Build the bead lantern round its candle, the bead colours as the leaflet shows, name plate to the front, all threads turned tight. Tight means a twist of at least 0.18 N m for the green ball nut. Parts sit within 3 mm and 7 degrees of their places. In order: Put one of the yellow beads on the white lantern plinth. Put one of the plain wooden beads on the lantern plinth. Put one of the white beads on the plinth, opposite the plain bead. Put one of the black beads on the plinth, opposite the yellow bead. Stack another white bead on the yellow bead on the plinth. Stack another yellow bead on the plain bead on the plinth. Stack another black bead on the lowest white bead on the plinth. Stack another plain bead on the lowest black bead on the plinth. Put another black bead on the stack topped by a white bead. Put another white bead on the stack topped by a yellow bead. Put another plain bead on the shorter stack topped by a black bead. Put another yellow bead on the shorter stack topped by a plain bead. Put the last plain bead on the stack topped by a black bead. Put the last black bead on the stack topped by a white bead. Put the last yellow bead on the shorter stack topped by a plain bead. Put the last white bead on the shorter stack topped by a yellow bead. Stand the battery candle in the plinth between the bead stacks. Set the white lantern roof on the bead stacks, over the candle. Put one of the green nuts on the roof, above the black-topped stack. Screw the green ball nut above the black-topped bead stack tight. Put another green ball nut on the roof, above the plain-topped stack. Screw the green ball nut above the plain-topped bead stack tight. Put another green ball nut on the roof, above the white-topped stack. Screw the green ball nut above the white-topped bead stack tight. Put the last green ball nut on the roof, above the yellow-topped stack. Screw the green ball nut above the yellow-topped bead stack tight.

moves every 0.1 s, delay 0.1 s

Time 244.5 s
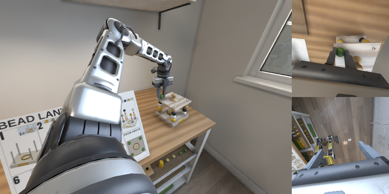C530 R599508181500600500547500412110e549480136 L523581391500600500596500528026e474502343 E562530

L500500499500554500500
L499500499499553500500
L499500500499553500500
L499500500500554500500
L499500500500554500500e493511504
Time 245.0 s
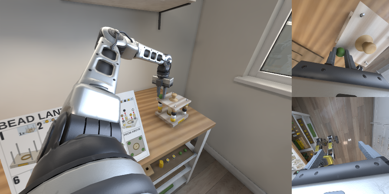C530 R599508181500600500547500412110e549480136 L523581391500600500573500432026e470507345 E562530

L499500500500553500500
L499500500500553500500
L499500501500554500500
L499500501500554500500
L499500501500553500500
